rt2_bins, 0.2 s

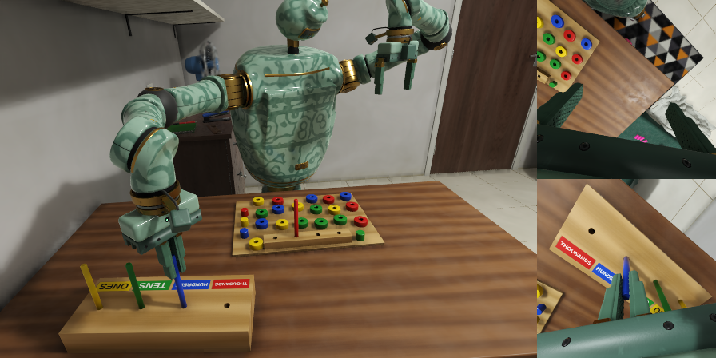R 565 -549 140, 0 1 -100, 38 -92 -1, 9. L 381 159 335, 0 0 -100, 0 100 0, 110. Camera 996 -588 477, -81 42 -42, 48 87 -5

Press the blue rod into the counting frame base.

0 128 128 124 128 128 128 255 128 128 128 128 128 128 0
